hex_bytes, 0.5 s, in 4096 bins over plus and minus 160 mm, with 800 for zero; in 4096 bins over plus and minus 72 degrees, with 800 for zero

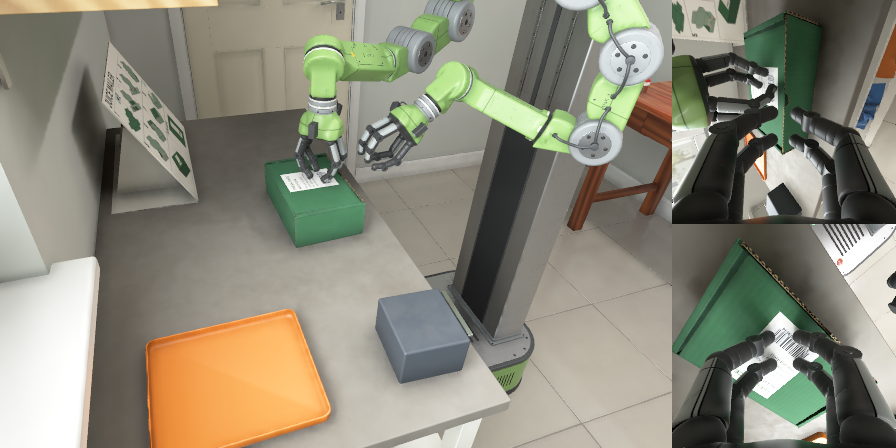R -18 553 952, -2 100 -1, 92 1 -39, 19, tips 18 -17 147, 18 18 147, -18 18 146, -18 -16 146. L 94 521 965, -73 61 -29, 57 79 23, 13, tips 18 15 146, 18 -15 146, -18 -15 147, -18 14 146. Base. Camera 1506, 2 59 81, 100 -3 0

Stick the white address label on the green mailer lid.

85176669D81B7EE80171080A6AD7DD80091A7F98009457F98006797D475C6A17247FF7EB7EE91C80091C7F68006DF8018006E4802800925801800800800
